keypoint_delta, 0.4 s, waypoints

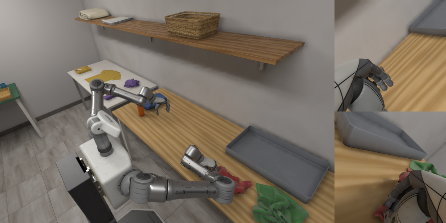R 199 1113 798, 7 100 -2, 98 -7 -20, 3, tips 18 47 129, 24 65 133, 6 67 133, -11 69 131. L -115 853 1183, 0 100 0, -90 0 -43, 69, tips 12 -8 134, 25 -93 135, 7 -93 135, -12 -94 131. Base. Camera 1131, -5 58 81, 100 9 0

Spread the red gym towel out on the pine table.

R502504499507499499498500501t499504500i500493499m500497500r500495501 L500500500497500498505500502t500500500i500500500m500500500r500501500 B500500500
